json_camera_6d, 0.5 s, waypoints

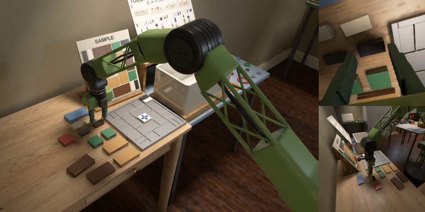R -257 56 1289, -9 79 61, 72 -37 59, 50. Base. Camera 890, 10 -79 -61
{"arm": {"position": [-0.257, 0.056, 1.289], "rotation": [-0.686, -0.495, 0.533, 0.721, -0.368, 0.586], "gripper": 0.050}, "base": [0.000, 0.000, 0.000]}

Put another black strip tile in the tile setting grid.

{"arm": {"position": [-0.259, 0.068, 1.299], "rotation": [-0.686, -0.493, 0.534, 0.721, -0.362, 0.591], "gripper": 0.053}, "base": [0.000, 0.000, 0.000]}
